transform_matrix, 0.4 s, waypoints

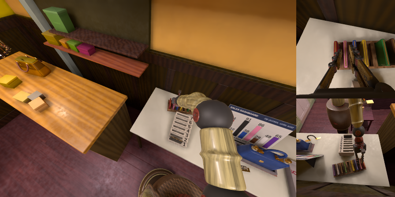R 632 470 117, 47 32 -82, 56 -83 0, 23. Camera 30 248 971, 42 41 -81, 70 -72 0
matrix: 0.686 0.556 0.470 0.632 0.458 -0.831 0.316 0.470 0.566 -0.002 -0.824 0.117; gripper: 0.023

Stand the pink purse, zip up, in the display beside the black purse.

matrix: 0.679 0.563 0.471 0.632 0.461 -0.826 0.324 0.471 0.571 -0.003 -0.821 0.088; gripper: 0.009
